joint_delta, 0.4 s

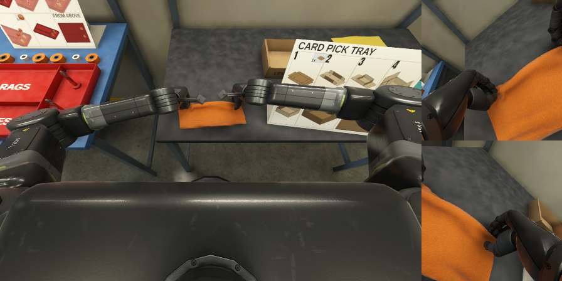R joints 67 39 -93 109 29 -66 79, 469 -108 18, 0 3 -100, 100 9 1, 22, tips 15 28 124, 21 65 125, 4 65 125, -13 64 122, -27 66 109. L joints 54 39 -80 114 20 -74 79, 455 106 20, 6 -6 -100, -100 0 -6, 0, tips 17 -45 122, 23 -58 126, 5 -53 124, -13 -50 121, -27 -51 110. Torso joints 326. Base. Head 0 66. Camera 60 0 573, 39 0 -92, 0 -100 0

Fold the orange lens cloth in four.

R506501504502509496495516t500492500i500508501m500508501r500509500l500510500 Lt504467480i497525488m500509496r500500500l500500500 B500500500
